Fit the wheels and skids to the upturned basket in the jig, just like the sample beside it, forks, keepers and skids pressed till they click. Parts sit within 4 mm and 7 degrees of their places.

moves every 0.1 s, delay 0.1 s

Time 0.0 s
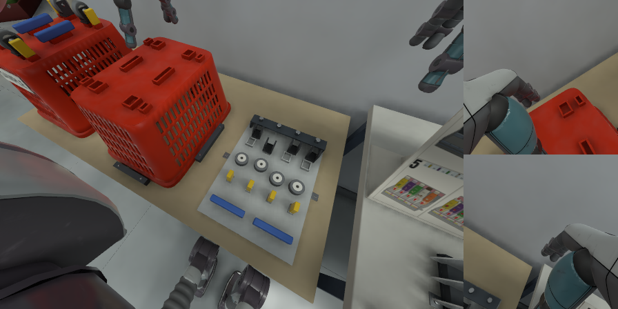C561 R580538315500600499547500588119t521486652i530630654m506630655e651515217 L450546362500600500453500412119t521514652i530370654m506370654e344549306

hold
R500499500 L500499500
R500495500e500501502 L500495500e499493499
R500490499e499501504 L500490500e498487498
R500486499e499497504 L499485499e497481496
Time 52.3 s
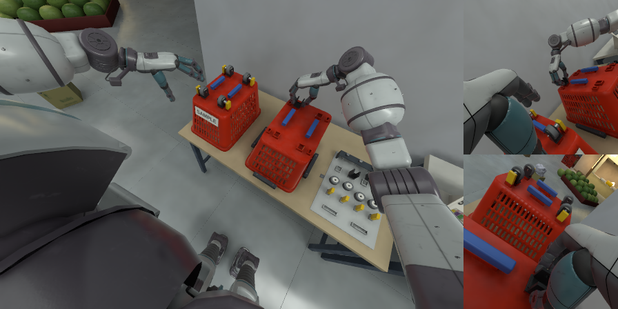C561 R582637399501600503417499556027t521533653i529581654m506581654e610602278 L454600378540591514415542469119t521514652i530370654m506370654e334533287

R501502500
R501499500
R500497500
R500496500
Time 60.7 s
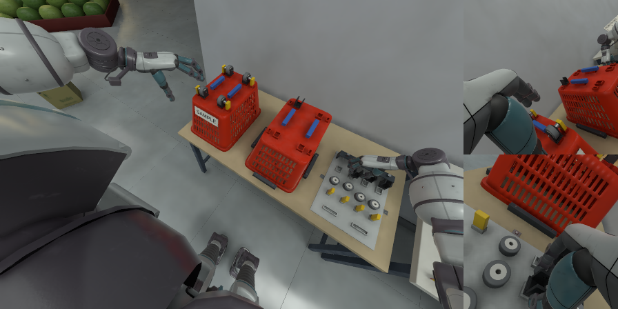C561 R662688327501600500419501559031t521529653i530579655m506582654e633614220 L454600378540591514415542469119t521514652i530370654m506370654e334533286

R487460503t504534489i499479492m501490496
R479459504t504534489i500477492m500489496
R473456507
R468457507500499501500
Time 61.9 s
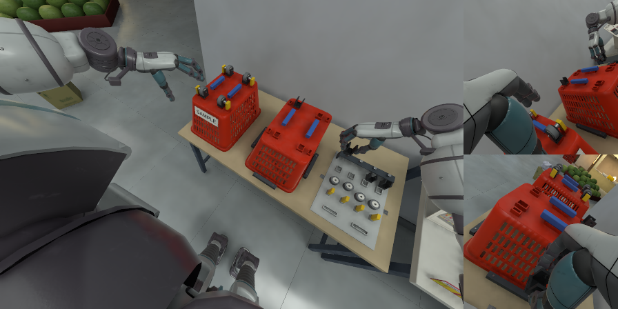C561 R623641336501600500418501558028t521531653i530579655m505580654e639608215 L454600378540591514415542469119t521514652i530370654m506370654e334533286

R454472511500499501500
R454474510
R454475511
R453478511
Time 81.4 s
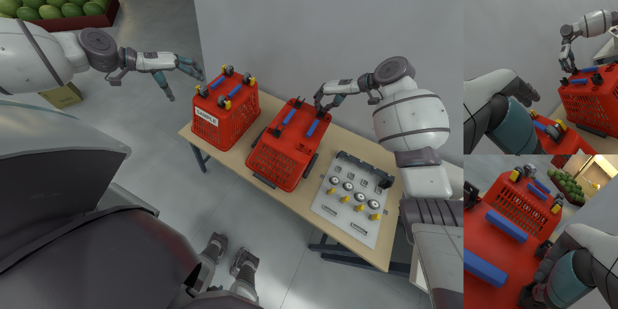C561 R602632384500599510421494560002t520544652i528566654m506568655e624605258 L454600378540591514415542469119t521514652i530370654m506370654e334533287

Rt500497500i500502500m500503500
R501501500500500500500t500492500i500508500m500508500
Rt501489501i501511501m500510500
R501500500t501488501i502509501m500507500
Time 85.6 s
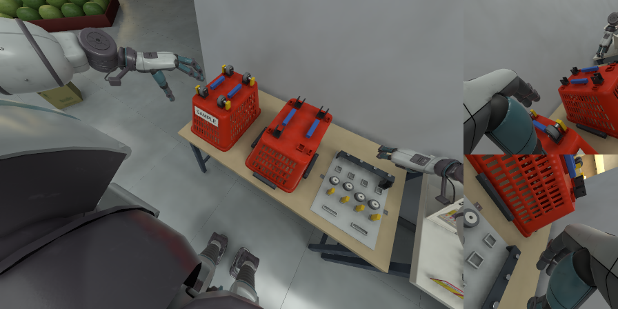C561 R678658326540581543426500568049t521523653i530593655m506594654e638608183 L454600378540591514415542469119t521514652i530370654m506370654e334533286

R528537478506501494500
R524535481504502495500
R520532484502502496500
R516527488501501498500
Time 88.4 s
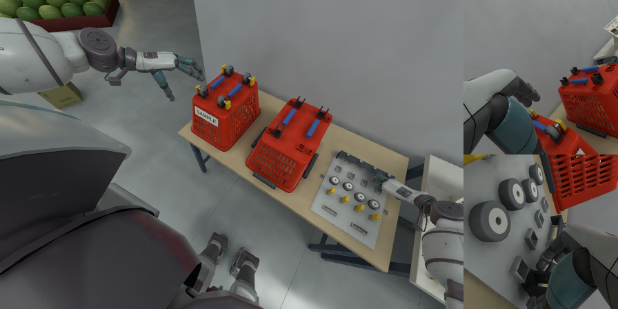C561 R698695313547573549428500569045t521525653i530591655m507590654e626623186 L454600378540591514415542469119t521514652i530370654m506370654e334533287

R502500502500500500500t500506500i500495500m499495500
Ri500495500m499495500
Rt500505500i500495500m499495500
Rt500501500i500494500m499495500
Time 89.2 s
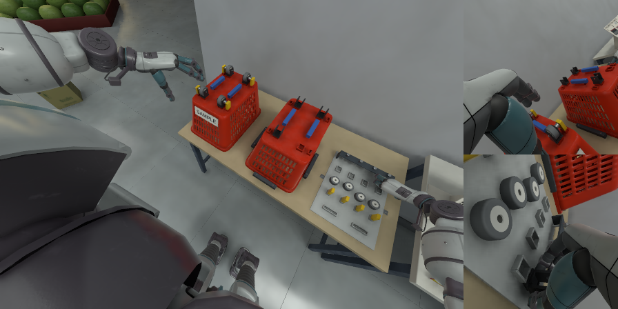C561 R698696313547573549428500569031t521531654i530582654m506583655e626623187 L454600378540591514415542469119t521514652i530370654m506370654e334533286

R501485501t503534488i499477492m500489496
R498475502t504534488i499476492m499487495
R495466503e510486485
R484468503t503531489i500478493m500489496
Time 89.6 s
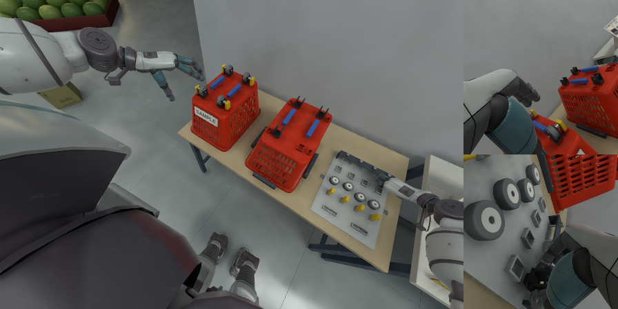C561 R698691313548573549428501569028t521534653i529582655m506583654e627621184 L454600378540591514415542469119t521514652i530370654m506370654e334533286

R476465504500499501500t503528491i500481494m501491497
R468462507t502525493i500483495
R463461508501498500500t503528491i499481494
R459463507t503531489i499479493m500489496
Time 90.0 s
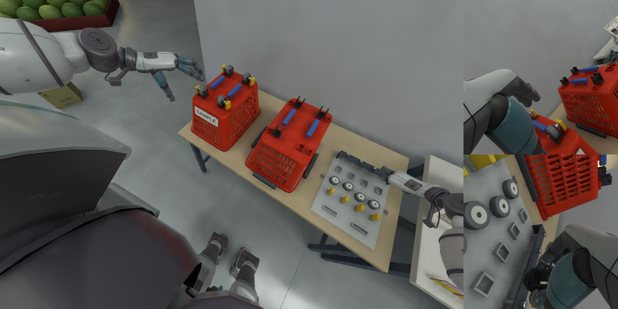C561 R688676315547574549428500569028t521534653i530582655m506583654e632615176 L454600378540591514415542469119t521514652i530370654m506370654e334533286

R458463507501498499500t504534488i499477492m500488496
R457465508501497500500
R457467508501497500500
R456468508
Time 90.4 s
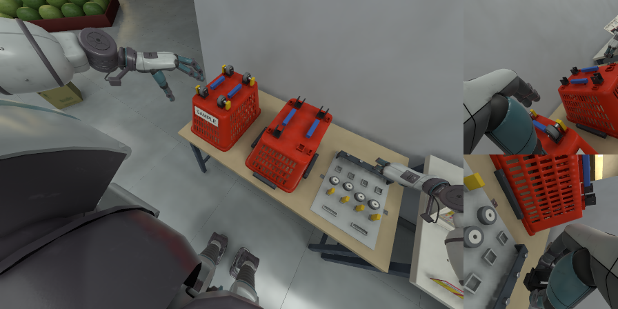C561 R671661318547572551426501567028t521534653i529582655m506583654e634609169 L454600378540591514415542469119t521514652i530370654m506370654e334533286

R456468509501498500500t503531489i500478493m500490496
R455469509501497500500t502525493i501483495m500492497
R454470509t502526492i501482494
R453471508501498500500t502524493i500483495
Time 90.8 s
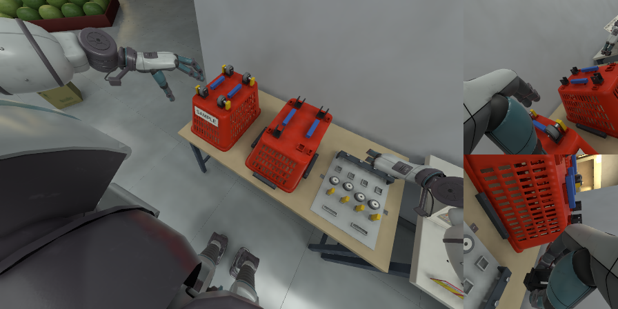C561 R652647322546572553424501565028t521534653i529582655m505583654e635607167 L454600378540591514415542469119t521514652i530370654m506370654e334533286

R453472509501498500500
R453473509501498500500e495512512
R452474508500498500500e493515516
R451476508500498500500e493516519
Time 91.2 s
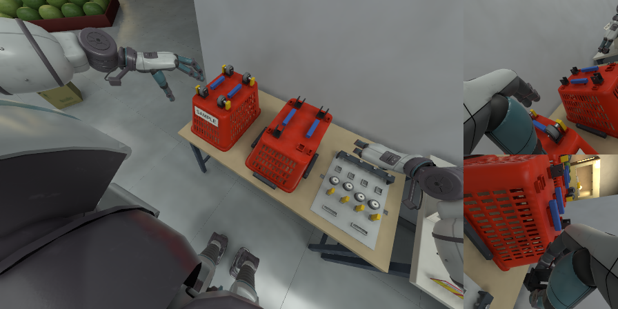C561 R632635325545571554423500563028t521534653i530582655m506583654e634610171 L454600378540591514415542469119t521514652i530370654m506370654e334533286

R450476509501498500500e493517522
R449478509501498500500e491519525
R449479509501498499500e489519528
R449481509501498499500e487520531
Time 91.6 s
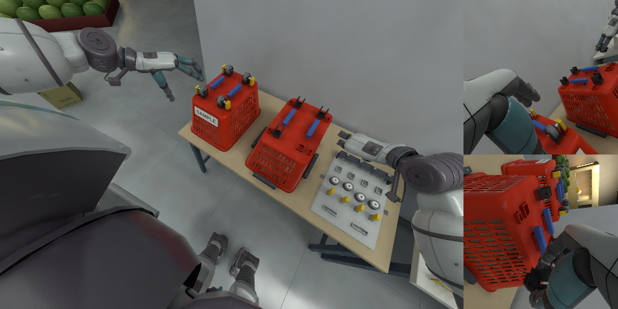C561 R611625329544570556421500561028t521534653i530582655m506583654e630617179 L454600378540591514415542468119t521514652i530370654m506370654e334533286

R447487509500497500500e484522533
R448491509
R450496509500498500500
R455506507
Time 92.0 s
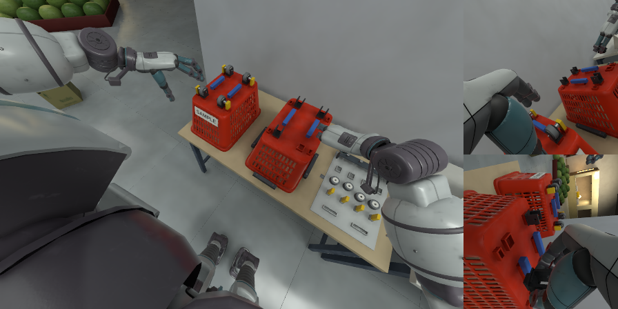C561 R589619333543569558419501559028t521534653i530582655m506583654e624626193 L454600378540591514415542469119t521514652i530370654m506370654e334533286

R463514505
R475519503
R486522501e483513494
R493520500501499500500e488509491
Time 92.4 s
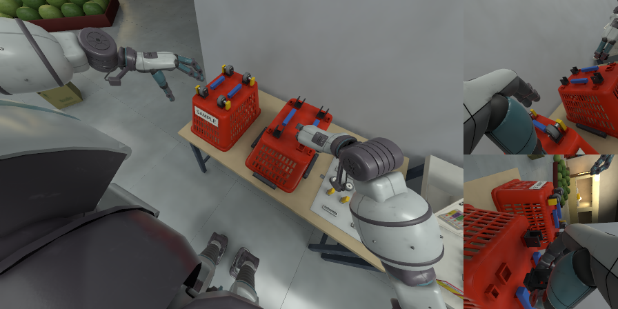C561 R573624335542570558419501558028t521534653i530582655m506583654e615634200 L454600378540591514415542468119t521514652i530370654m506370654e334533286

R497516500e493505491
R499509500e498501495
hold
hold
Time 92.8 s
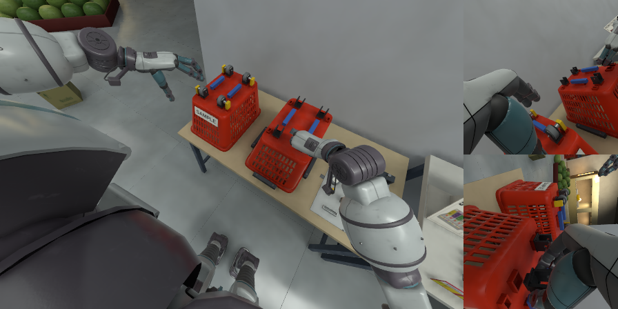C561 R571630335542569559418500557028t521534653i530582655m506583654e612636197 L454600378540591514415542469119t521514652i530370654m506370654e334533286

hold
R501503501499501502500
R502506501498502504500
R503508501498503505500
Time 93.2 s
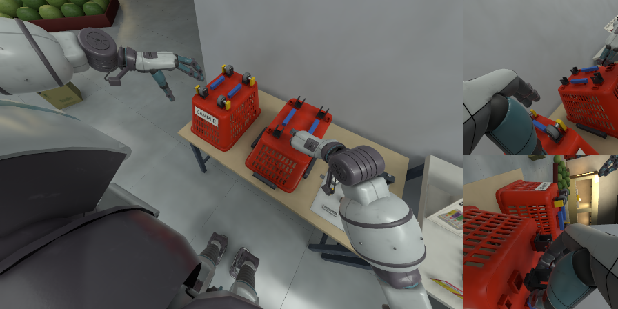C561 R571631335541570559418500558028t521534653i530582655m506583654e612636197 L454600378540591514415542469119t521514652i530370654m506370654e334533286

R502507501498502504500
R501506501
R501506500
R500507500
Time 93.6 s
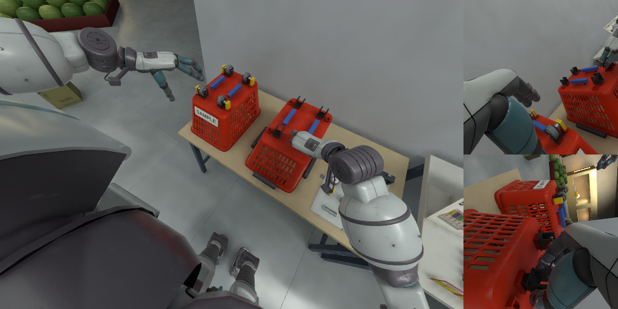C561 R572634336539573555420497560028t521534653i530582655m506583654e611637196 L454600378540591514415542469119t521514652i530370654m506370654e334533286

R500508500
R500508500
R500509499
R500510499
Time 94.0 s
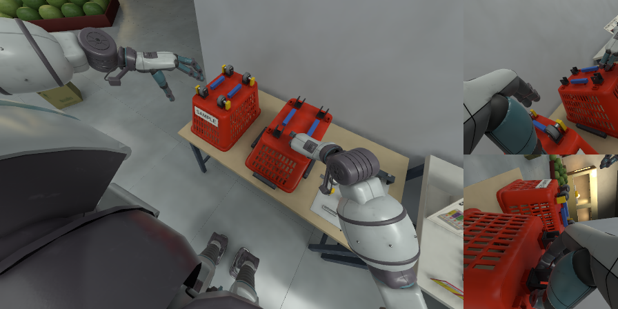C561 R572637336539573555420497560028t521534653i530582655m506583654e610638195 L454600378540591514415542469119t521514652i530370654m506370654e334533286

R500513500t503528492i500481494m501490497
R500513500t505530490i500479493m501488496
Rt506534488i500477492
R501507501
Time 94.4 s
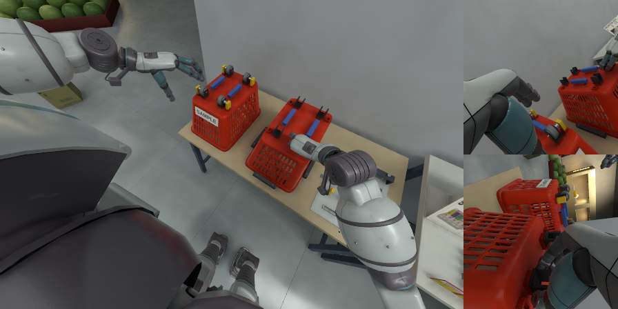C561 R572639336539573556420496560028t518534653i529581654m505583654e610638194 L454600378540591514415542469119t521514652i530370654m506370654e334533287

R501501501498500500500
R501498501
R500496501
hold
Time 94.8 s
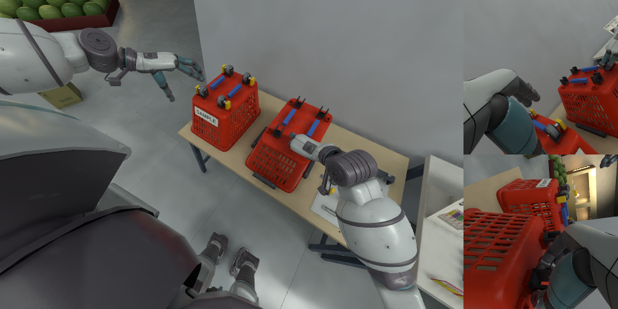C561 R572638335539573555421497561028t519534653i529581654m506583654e610638194 L454600378540591514415542468119t521514652i530370654m506370654e334533286

R500497500t504528491i500481494m500490497
Rt503528491i500482494m500491497
Rt503531489i499479493m500490496
Rt502525492i499484495m500492497
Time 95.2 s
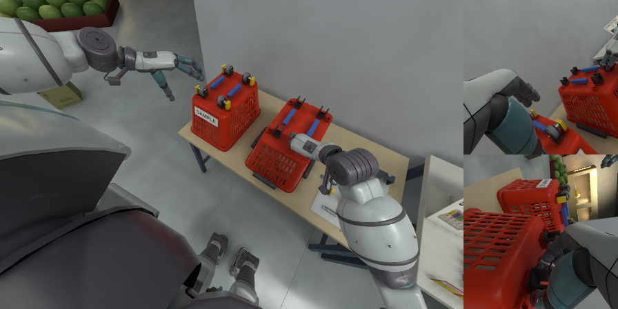C561 R572637335539574555420497560028t520534653i530581655m506583655e610637194 L454600378540591514415542469119t521514652i530370654m506370654e334533286

R500501499t501509498i500494499m500497499
R500504499t500499500i501500500m500501500
Ri500501500
Rm500501500
R500501500t501500500i500501500m500501500
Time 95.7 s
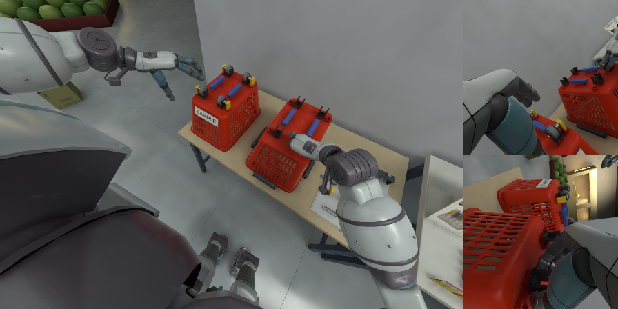C561 R572638336539573556420497560032t520532653i531583655m506585655e610637194 L454600378540591514415542469119t521514652i530370654m506370654e334533286

R500500500t501497500i500503500m500503500
R500499500t501493500i500507500m500507500
Rt501490500i500509500m500508500
Rt501492500i500506500m500505500
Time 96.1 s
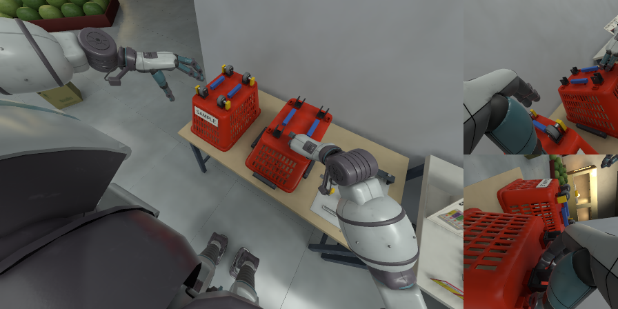C561 R572638336539573555420497560038t520529653i530587655m506589655e610637194 L454600378540591514415542469119t521514652i530370654m506370654e334533286

Rt501497500m500501500
R500499500
R500495500t500501500
R500490500
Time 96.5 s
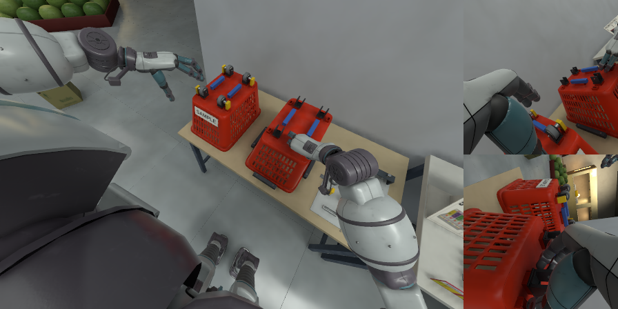C561 R572638336539573555420497560050t521522653i530593655m506593655e610637194 L454600378540591514415542469119t521514652i530370654m506370654e334533286

R500485500
R500481500e502499510
R500479501
R500481501
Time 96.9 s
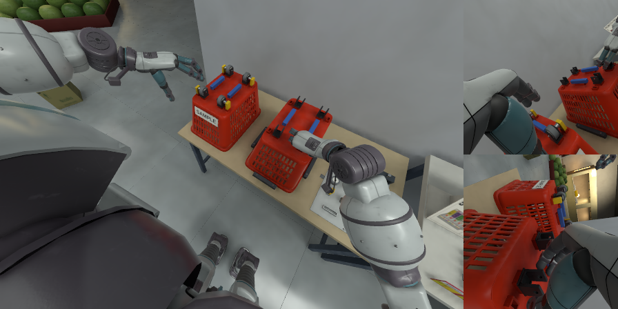C561 R572632335539573555420497560049t521523653i530593655m506593655e611637197 L454600378540591514415542469119t521514652i530370654m506370654e334533286

R500485500
R500490500
R500495500
hold
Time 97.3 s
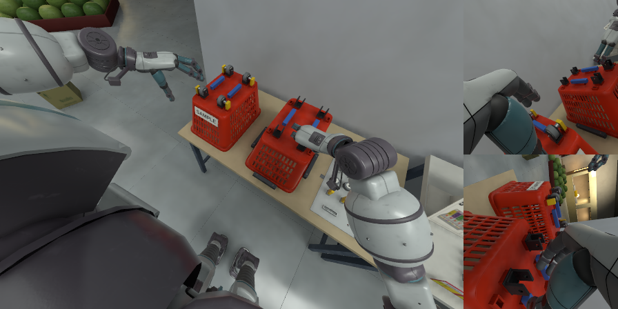C561 R572625335539573555420497560049t521523653i530593655m506593655e613636201 L454600378540591514415542469119t521514652i530370654m506370654e334533286

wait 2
Rt500499500i499502500m500499499
Rt500491501i498511501m500488494
Rt500478501i495520501m501473475
Rt500471500i493529499m502466453
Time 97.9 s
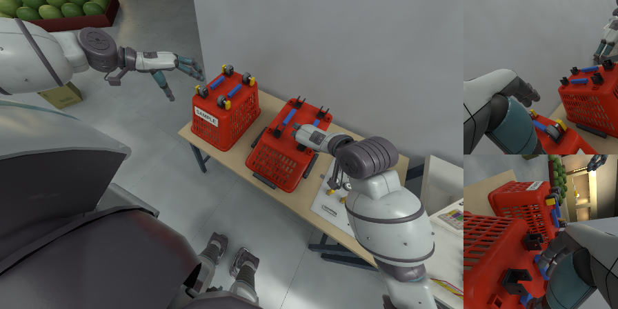C561 R572625336539573555420497560054t521517654i529601656m506584650e613636201 L454600378540591514415542469119t521514652i530370654m506370654e334533286

Rt501477498i494524496m502477449
Rt500484497m501491472
Rt500492498m501499488
Rm500500495
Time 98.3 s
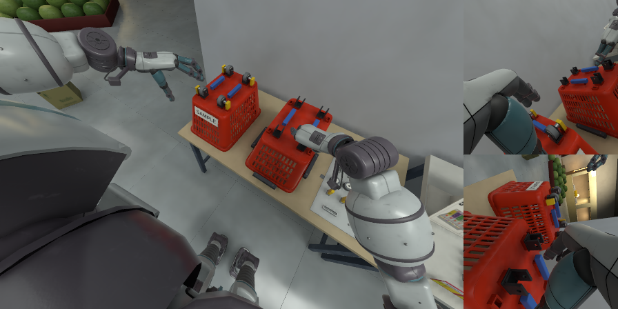C561 R572625336539573555420497560081t521488652i522624654m508554597e613636201 L454600378540591514415542469119t521514652i530370654m506370654e334533286

hold
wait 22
R501499500t500505501i499500500
R504495499t500508501i499496500
R509490497t500510501i500493500
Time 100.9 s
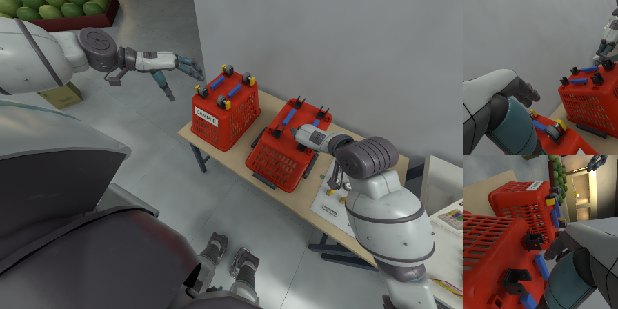C561 R572625336539573555420497560081t521488652i522623655m508555593e613635201 L454600378540591514415542469119t521514652i530370654m506370654e334533286

R517488495500501501500t500510501i500491500
R526489493499503501500t500510500i500491499
R535497491499505501500t500511500i500491500e512489483
R541506490499506501500t500511500i500490500e509490475
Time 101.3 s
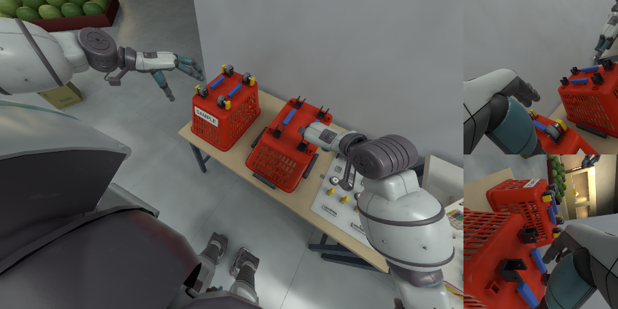C561 R577621334540574555421497561065t522499654i521614655m508555593e618632199 L454600378540591514415542469119t521514652i530370654m506370654e334533286

R544518489498508501500t500510500i500494500e506492469
R545526489498509501500t500503500i500496500e503494468
R543534489498509501500t500503500i500496500e498497469
R541537490498509501500t500503500
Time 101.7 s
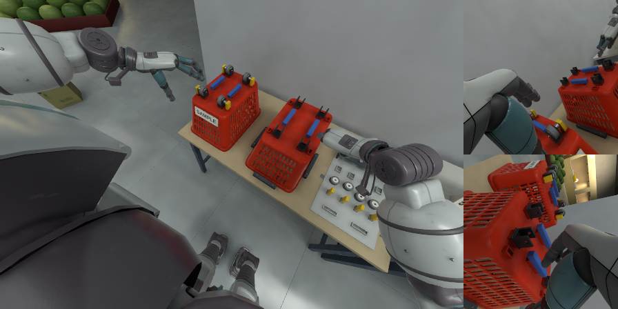C561 R597627329544576548429497570046t522512653i521603655m508555593e621628188 L454600378540591514415542469119t521514652i530370654m506370654e334533286

R537538491498509501500t500507500i501493500m500500499
R535541491498510501500t499500500i500499500m500500501
R534543492498510501500t500501500i500499500m500500501
R532544493498509501500t500499500i499503500e486509487
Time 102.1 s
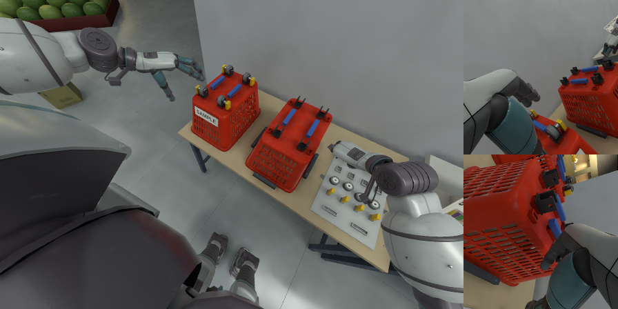C561 R614643325548579539439498579039t521517653i522597655m508554592e619628177 L454600378540591514415542469119t521514652i530370654m506370654e334533286

R530545494498509501500
R527547494498509501500
R524547495498509500500
R521547495498509501500
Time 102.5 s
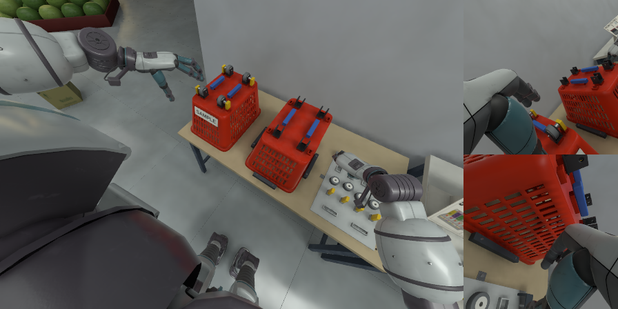C561 R627662322550581530450499586041t521516653i521600655m508555593e613631173 L454600378540591514415542469119t521514652i530370654m506370654e334533286

R517543497499507501500
R513538498499505500500e484511502
R508532498e486509502
R504527499e490507502
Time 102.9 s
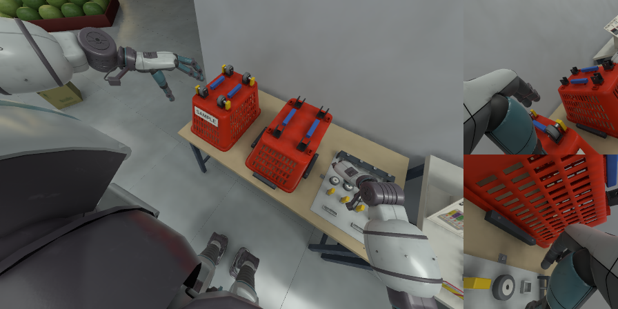C561 R635680320552582523459501591041t521516653i521600655m508555593e607636173 L454600378540591514415542469119t521514652i530370654m506370654e334533286

R502521500500501500500e494504501
R501516500e496503501
R500507501
hold
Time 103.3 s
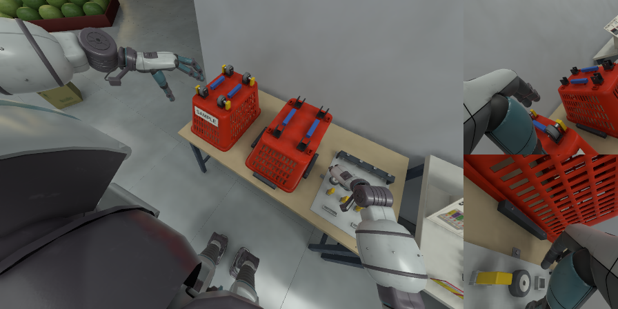C561 R636690320552582522460501592041t521516653i521600655m508555593e604638174 L454600378540591514415542469119t521514652i530370654m506370654e334533286

hold
hold
hold
hold
R500503500
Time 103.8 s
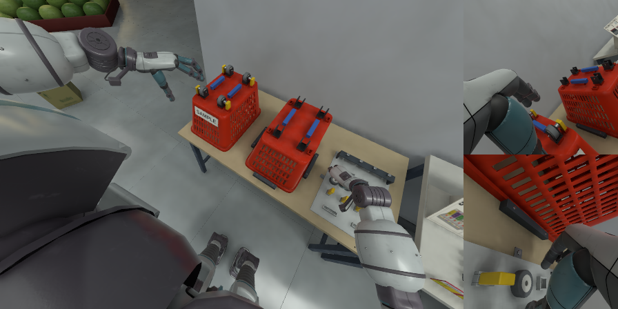C561 R636691320552582522460501592041t521516653i521600655m508555593e604638174 L454600378540591514415542469119t521514652i530370654m506370654e334533286

R500505500
R500509500
R500511500501499500500
R500514500
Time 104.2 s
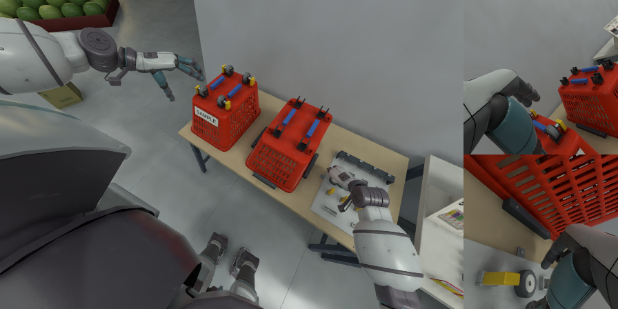C561 R636693320552582522460501592041t521516653i521600655m508555593e603639174 L454600378540591514415542469119t521514652i530370654m506370654e334533286

R501513500
R500510500
R500507500
R500504500
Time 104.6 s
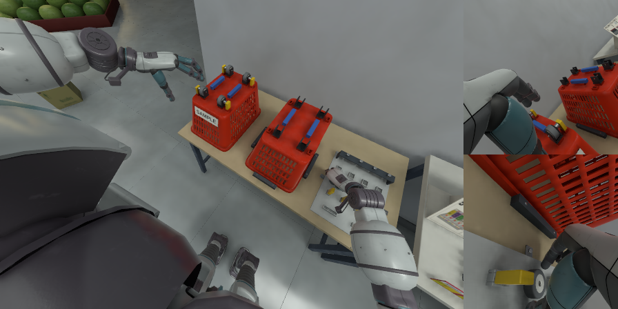C561 R636698320552582523459500591041t521516653i521600655m508555593e603639174 L454600378540591514415542469119t521514652i530370654m506370654e334533286

hold
hold
R500501500t500502500i500498500
R499501500500501501500t500505500i500495500
R499501500i500495500
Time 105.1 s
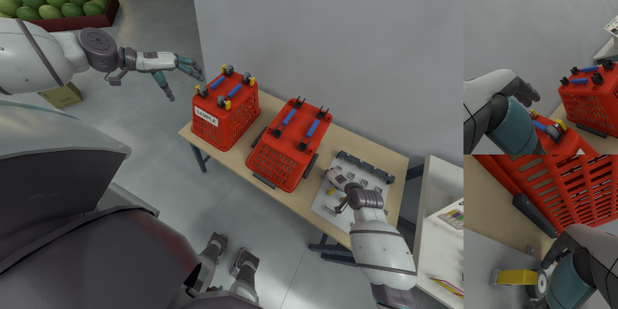C561 R636699320552582523459500591040t521517653i521599655m508555593e603639174 L454600378540591514415542469119t521514652i530370654m506370654e334533286

Rt500504500i500495500
Rt500504500i501495500
Rt500504500i501495500
Rt500504500i500494500
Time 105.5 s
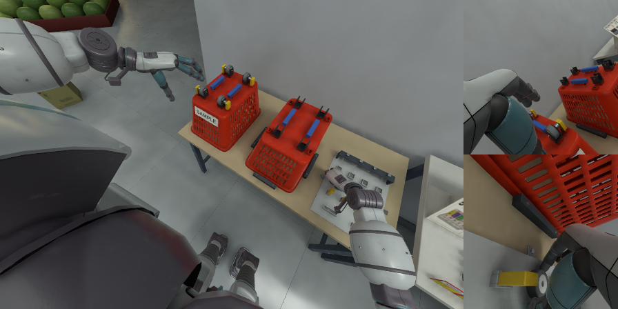C561 R636699320552583523460500592031t521522653i522593655m508554593e602639174 L454600378540591514415542469119t521514652i530370654m506370654e334533286

Rt500504500i500494500
Rt500504500i500494500
Rt501503499i501496499m500500499
R500499500t501509498i501490498m500500496
R500494500t501516497i502485497
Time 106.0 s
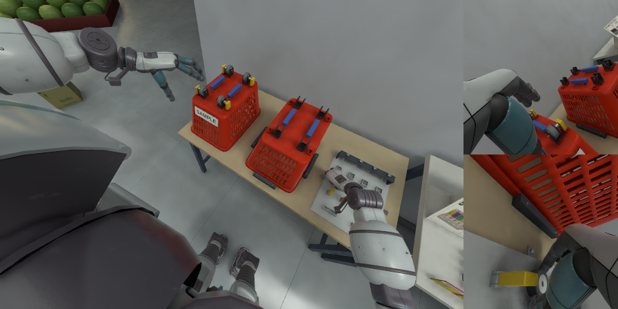C561 R636699320552583523460500592027t521524654i522589655m508554593e602639174 L454600378540591514415542469119t521514652i530370654m506370654e334533286

R500487500t501517497i502484497m500500496
R500478501500500501500t501518497i502483497m500500496
R500472502500501503500m500500496
R499463505501503506500m500500496e505498504
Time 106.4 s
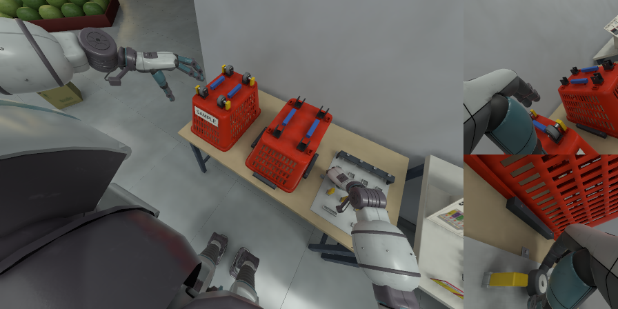C561 R636694320551583523460500592025t521526653i522588655m508555588e603638173 L454600378540591514415542469119t521514652i530370654m506370654e334533286

R496458508501505510500t501514498i502486497m500500496
R494455511501507514500t501513498i502487497m500500496
R494456514501508516500t501515497i502486496m500500496
R493458516502509517500t501517497i502484497
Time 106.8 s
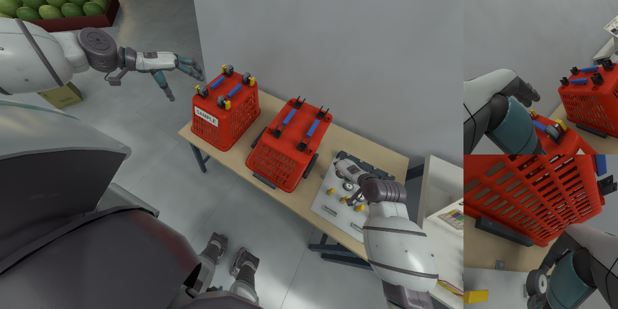C561 R634677323541589521467493594025t521525653i522588655m508555582e606638177 L454600378540591514415542469119t521514652i530370654m506370654e334533286

R492460517502509517500i502484496m500501498
R490461519502509517500e497506529
R489463521501508517500t501515497i502486497e495507532
R488465522501508517500t501517497i502485497
